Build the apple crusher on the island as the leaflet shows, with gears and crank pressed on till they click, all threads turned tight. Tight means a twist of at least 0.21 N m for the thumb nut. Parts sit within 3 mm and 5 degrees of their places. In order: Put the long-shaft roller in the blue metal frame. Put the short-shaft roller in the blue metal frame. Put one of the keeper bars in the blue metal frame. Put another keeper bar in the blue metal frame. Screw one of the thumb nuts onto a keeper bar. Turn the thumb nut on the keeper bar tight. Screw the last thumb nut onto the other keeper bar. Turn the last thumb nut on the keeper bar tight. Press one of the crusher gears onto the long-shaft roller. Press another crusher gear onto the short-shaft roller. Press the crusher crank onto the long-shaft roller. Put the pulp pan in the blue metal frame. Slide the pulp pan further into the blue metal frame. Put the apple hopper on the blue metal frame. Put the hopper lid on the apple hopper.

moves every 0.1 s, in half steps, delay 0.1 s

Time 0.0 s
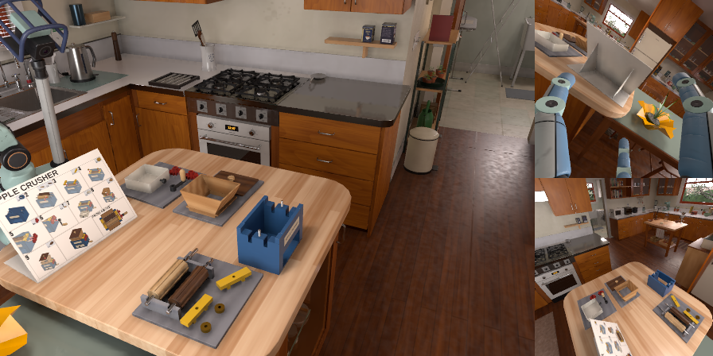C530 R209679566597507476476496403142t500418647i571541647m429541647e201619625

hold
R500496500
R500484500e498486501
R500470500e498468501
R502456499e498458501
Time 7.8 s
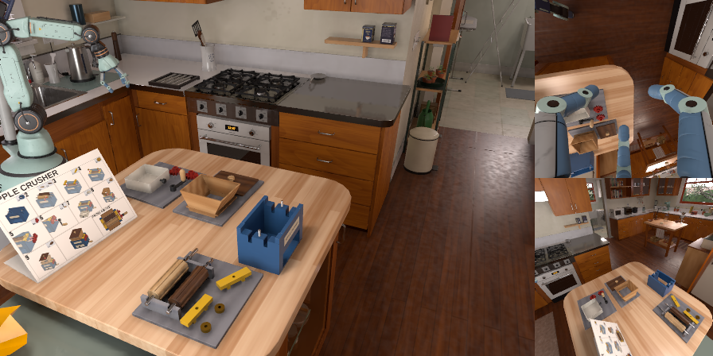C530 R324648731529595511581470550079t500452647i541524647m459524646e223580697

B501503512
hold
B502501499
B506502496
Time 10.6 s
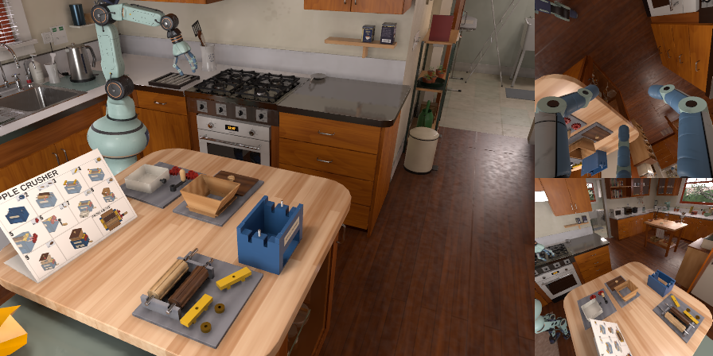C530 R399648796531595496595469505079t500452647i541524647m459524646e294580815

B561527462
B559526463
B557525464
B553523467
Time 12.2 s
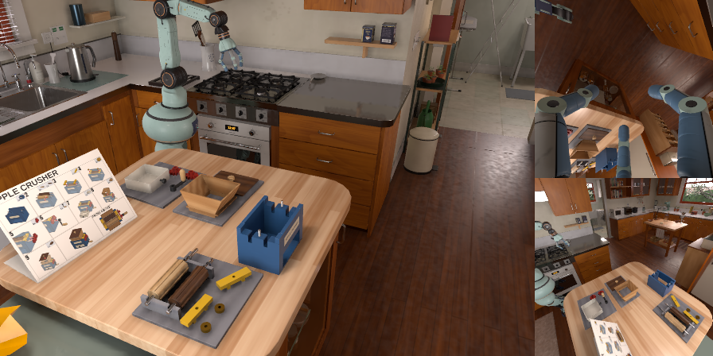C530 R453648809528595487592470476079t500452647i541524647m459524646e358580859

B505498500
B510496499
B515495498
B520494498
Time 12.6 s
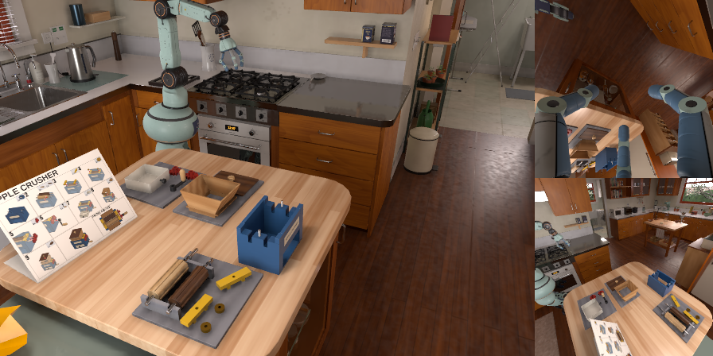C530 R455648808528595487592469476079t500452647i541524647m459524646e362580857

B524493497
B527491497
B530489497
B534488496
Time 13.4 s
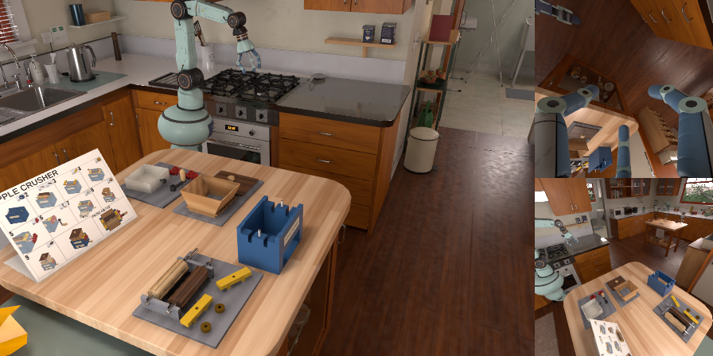C530 R480648797528595486592469474079t500452647i541524647m459524646e386580849

B552483495
B555482494
B558480494
B559480493
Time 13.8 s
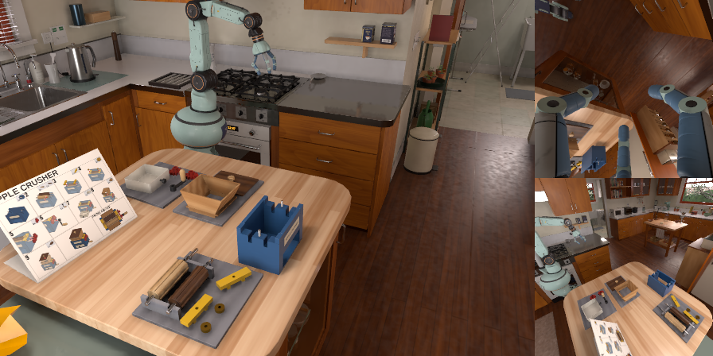C530 R504648787528595486591469473079t500452647i541524647m459524646e415580839

B562479493
B564478493
B567477493
B567477492
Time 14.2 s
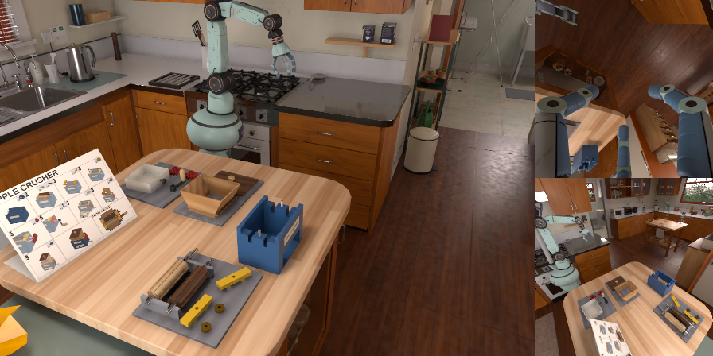C530 R526648776527595485591469471079t500452647i541524647m459524646e435580831

B569476492
B571476492
B570477493
B571476492
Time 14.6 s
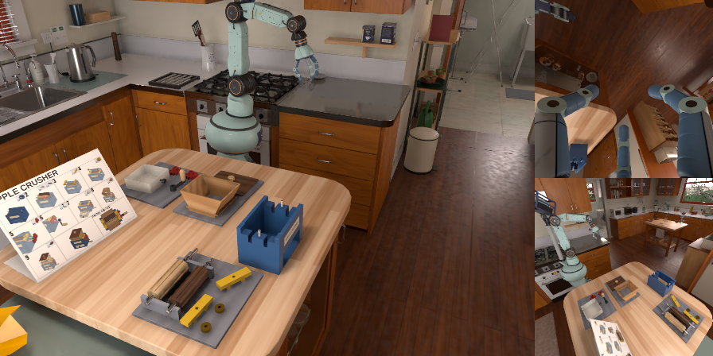C530 R554648762527595484590469469079t500452647i541524647m459524646e464580819

B571476492
B571476492
B572476492
B572475492
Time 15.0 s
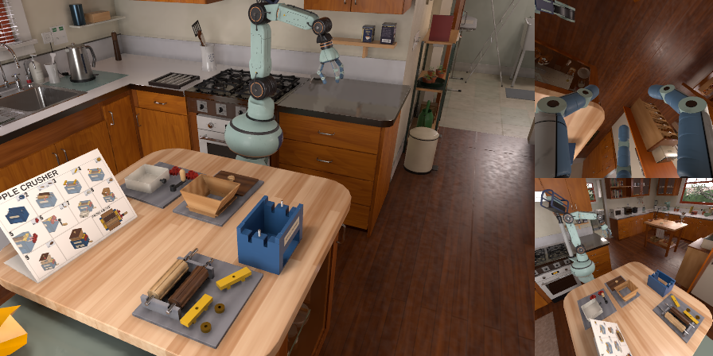C530 R583648746526595484589469467079t500452647i541524647m459524646e494580806

B571475492
B569477493
B568477493
B566478493
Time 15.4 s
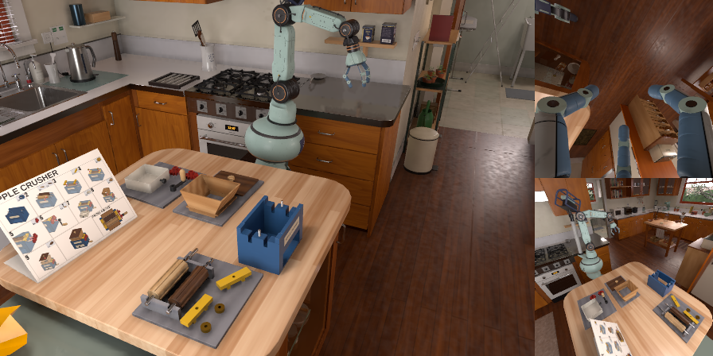C530 R611648730526595483588470465079t500452647i541524647m459524646e524580792

B566477492
B564478493
B562479493
B559480494
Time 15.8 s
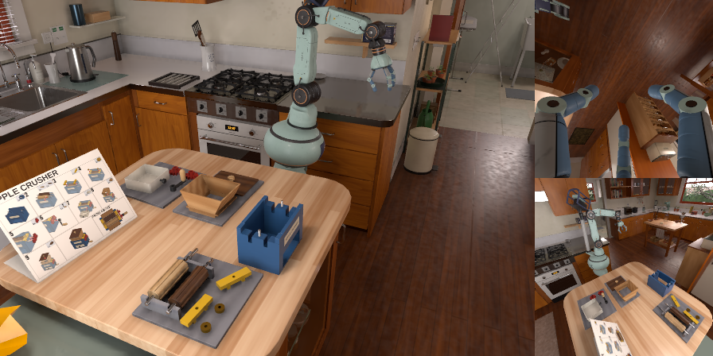C530 R640648713526595483588470463079t500452647i541524647m459524646e557580775

B556481494
B553482494
B550483494
B548484495
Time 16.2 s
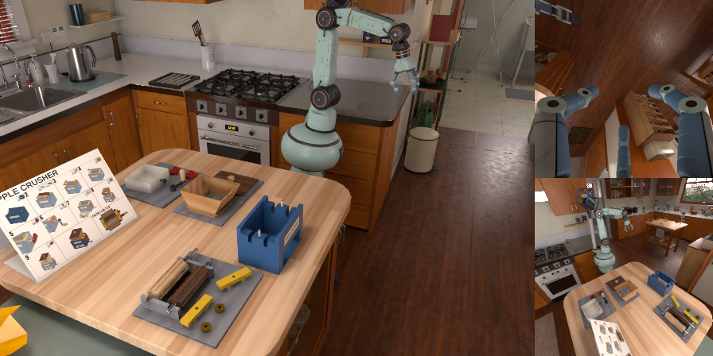C530 R659648701525595482587470461079t500452647i541524647m459524646e574580766

B545485495
B541486495
B537488496
B533489497
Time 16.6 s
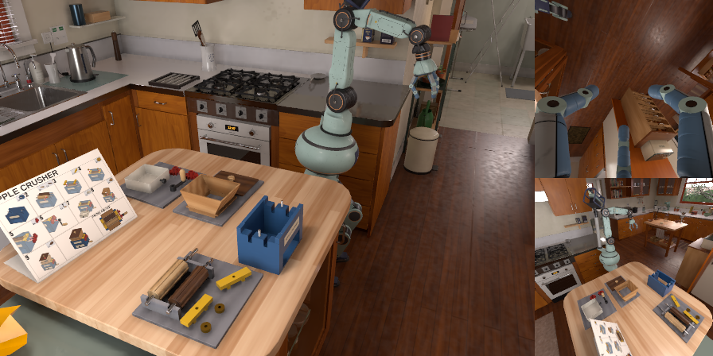C530 R676648690525595482586470460079t500452647i541524647m459524646e592580756

B530490497
B526491497
B521493497
B517494498
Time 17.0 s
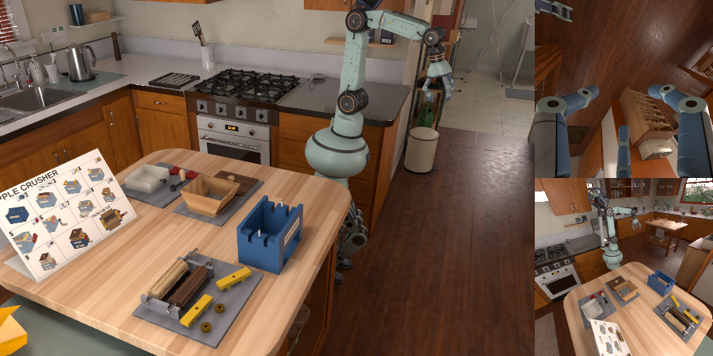C530 R688648682525595482586470459079t500452647i541524647m459524646e604580749

B513496499
B509497499
B505498499
B503499498
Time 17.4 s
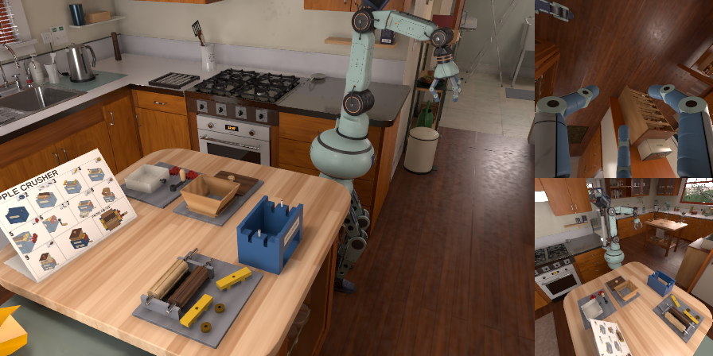C530 R693648679525595481586470459079t500452647i541524647m459524646e610580746

B506499492
B512497483
B519495473
B525492463
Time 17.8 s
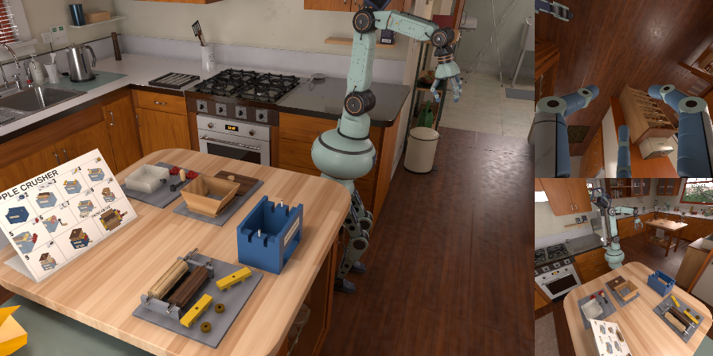C530 R693648676525595481585469456079t500452647i541524647m459524646e613580745

B531490455
B537488448
B541487441
B545486435
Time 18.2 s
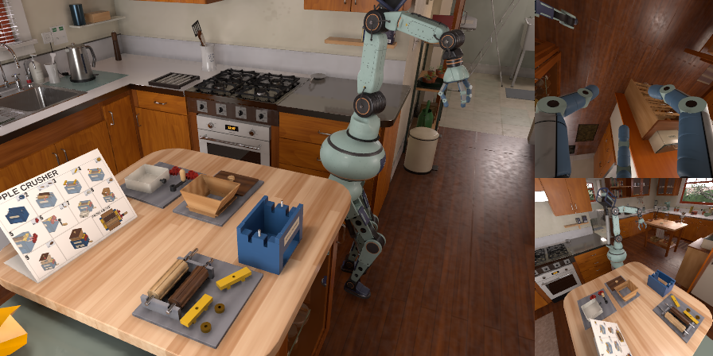C530 R696648659522595478578469446079t500452647i541524647m459524646e625580738

B548484429
B551482425
B554481422
B555481421
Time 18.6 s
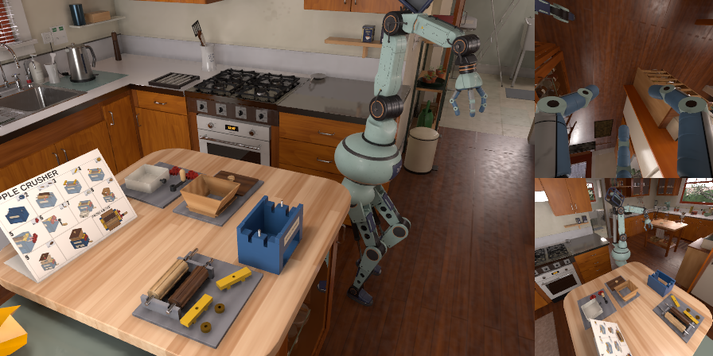C530 R696648629516595473563469429079t500452647i541524647m459524646e647580720

B556481418
B555481418
B555481420
B554482422
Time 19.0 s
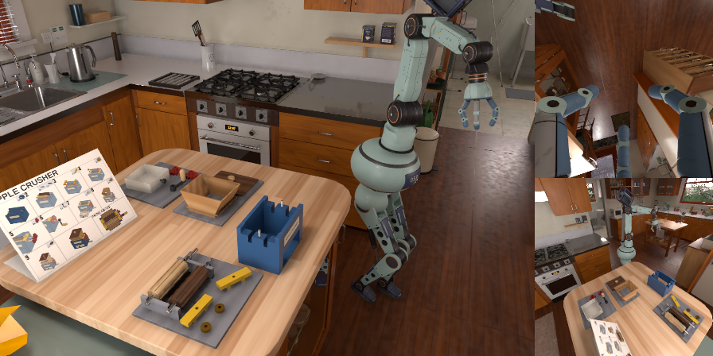C530 R689648601510595471546470417079t500452647i541524647m459524646e659580704

B551483425
B548483429
B545485435
B541487440
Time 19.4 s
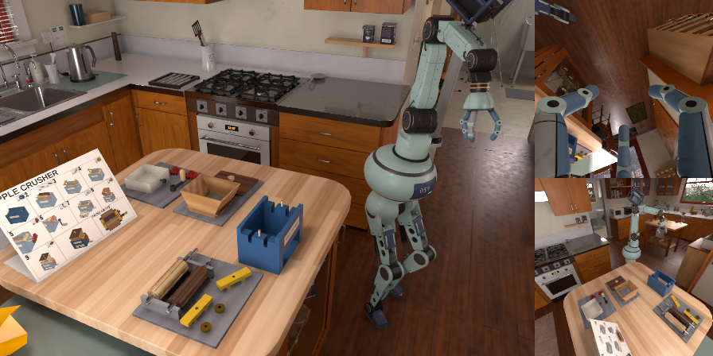C530 R674648572502595469524470408079t500452647i541524647m459524646e671580676

B536488447
B531490455
B525493463
B519495472
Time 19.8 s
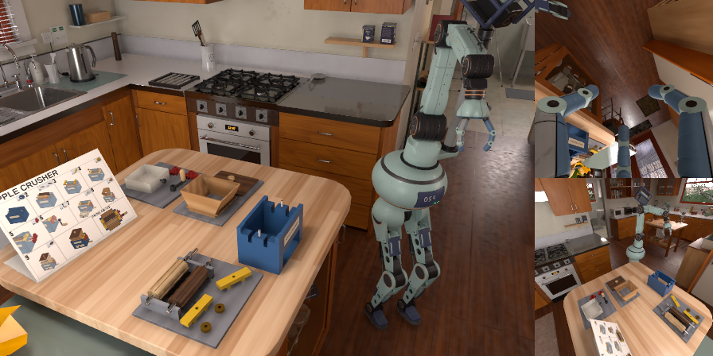C530 R660648557497595469510470405079t500452647i541524647m459524646e674580662

B513496482
B507498491
B504499495
B507499492
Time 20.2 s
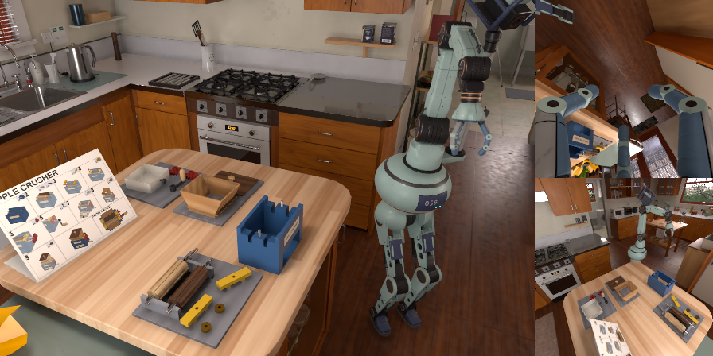C530 R656648552496595469505470405079t500452647i541524647m459524646e675580657

B515498484
B524496475
B532494467
B538493459
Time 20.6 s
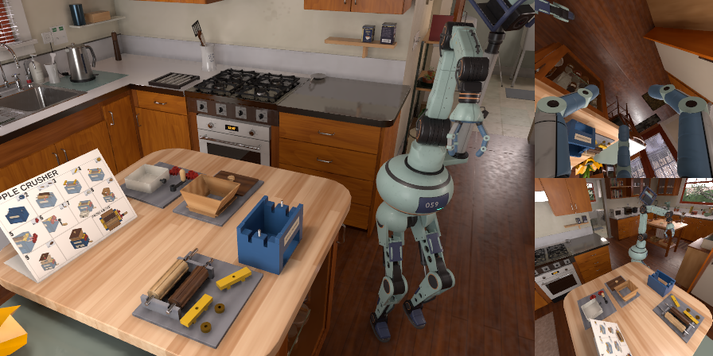C530 R652648548494595469501469405079t500452647i541524647m459524646e676580652

B545491452
B550490446
B555489440
B560487434
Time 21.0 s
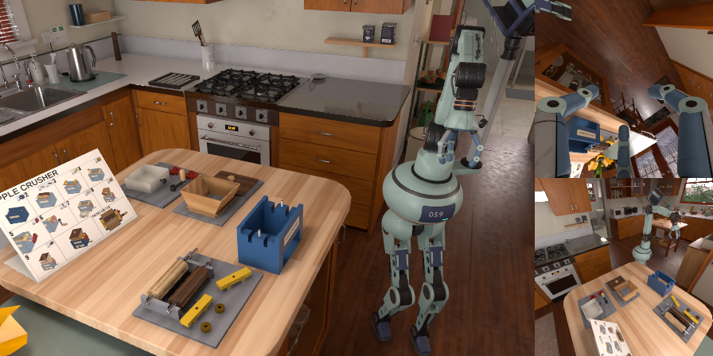C530 R638648530490595471486469406079t500452647i541524647m459524646e677580625

B563486432
B567485428
B569484425
B569484424
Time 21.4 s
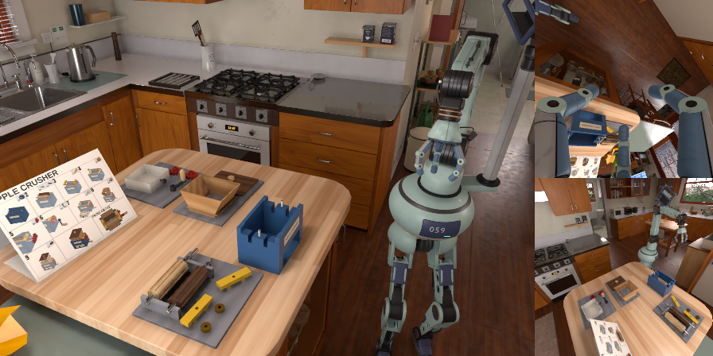C530 R614648511484595474466469411079t500452647i541524647m459524646e673580596

B570484423
B569485425
B567485427
B565485429
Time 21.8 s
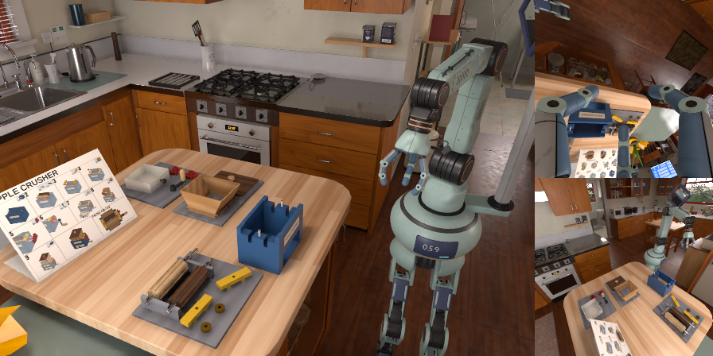C530 R588648498479595477449470420079t500452647i541524647m459524646e665580573

B562486432
B559487436
B554489441
B549490447
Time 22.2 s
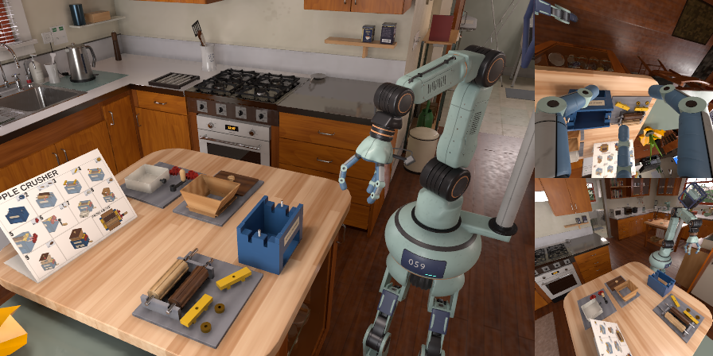C530 R557648490474595483432470433079t500452647i541524647m459524646e646580544

B543492453
B537493460
B529495469
B522496477
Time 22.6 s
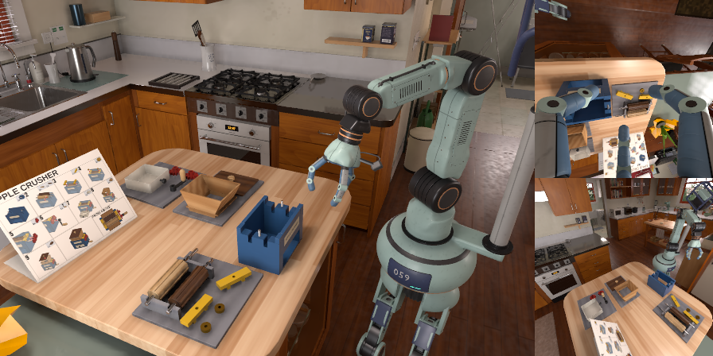C530 R537648489472595487424470443079t500452647i541524647m459524646e635580531

B514498485
B506499493
B502501495
B504504489
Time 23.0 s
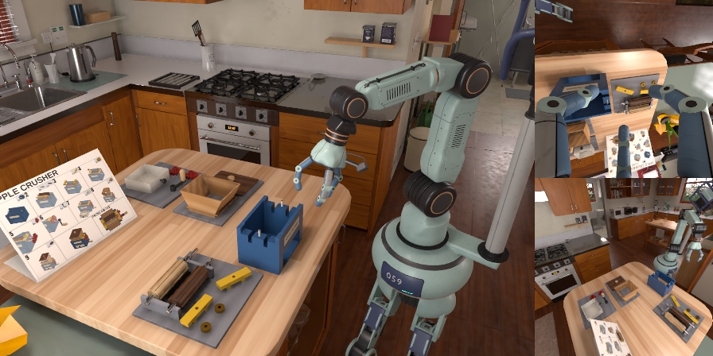C530 R532648489472595488422470446079t500452647i541524647m459524646e632580528

B508507480
B513510470
B517513462
B521516453
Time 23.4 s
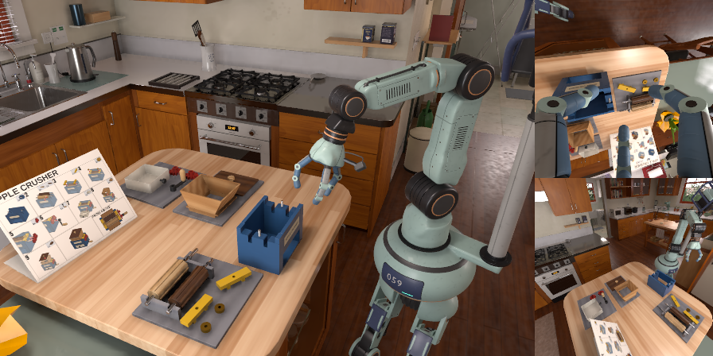C530 R530648491471595489419469450079t500452647i541524647m459524646e632580524

B524518446
B527521439
B529522433
B531523429
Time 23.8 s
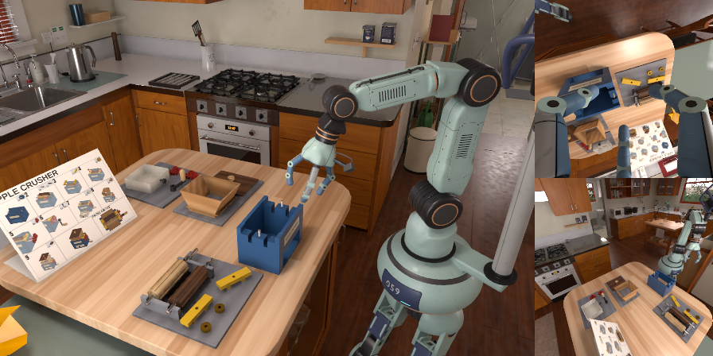C530 R523648494469595494411469466079t500452647i541524647m459524646e629580506

B533524424
B535526421
B536527418
B536526419
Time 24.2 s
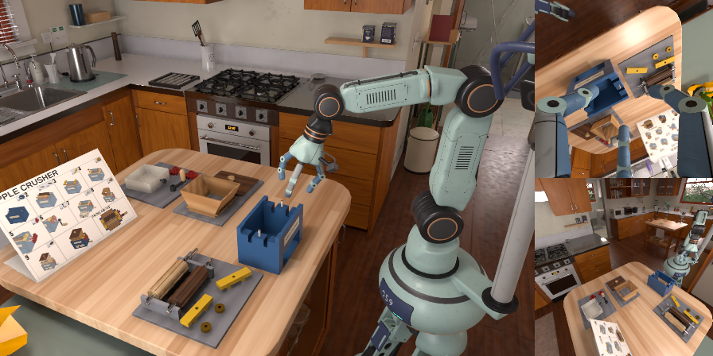C530 R517648499469595501406469485079t500452647i541524647m459524646e623580492

B536526417
B535526420
B535526421
B532524426
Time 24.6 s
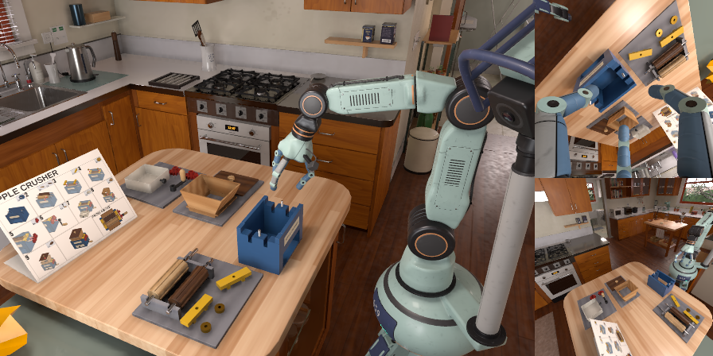C530 R511648507470595508405469508079t500452647i541524647m459524646e612580474

B531523430
B528521435
B526519440
B522517448
